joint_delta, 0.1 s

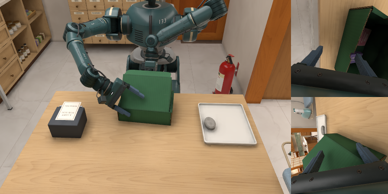R joints 105 24 -121 62 -10 55 -9, 605 -40 95, 5 81 -59, 28 -57 -77, 90. L joints 127 14 -118 118 -96 61 9, 428 14 63, 47 -4 -88, 88 -7 47, 89. Torso joints 278. Base. Camera 1362 76 742, -78 -7 -62, -8 100 -2

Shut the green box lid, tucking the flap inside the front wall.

R499500500500500500500500 L471501496446568491418501 B500500500
